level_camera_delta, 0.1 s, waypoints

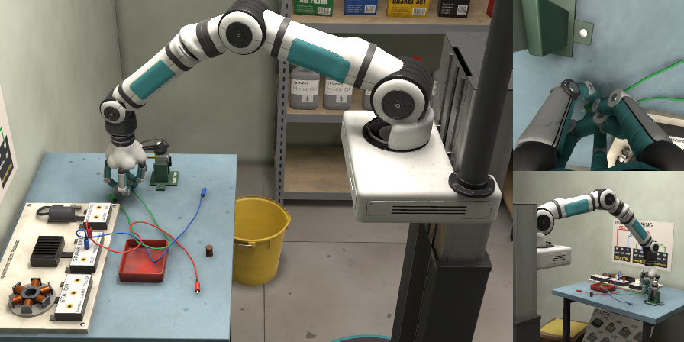R -315 1117 1532, 4 100 4, -68 5 -73, 9, tips 0 -5 137, -16 5 115, 7 14 134, -7 15 135, 20 8 90. Base. Camera 1145, 1 57 82, 100 -1 0

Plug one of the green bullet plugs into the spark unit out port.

R500486500500501500491t500516486i494502491m495488492r504487491l500499504 B501500500
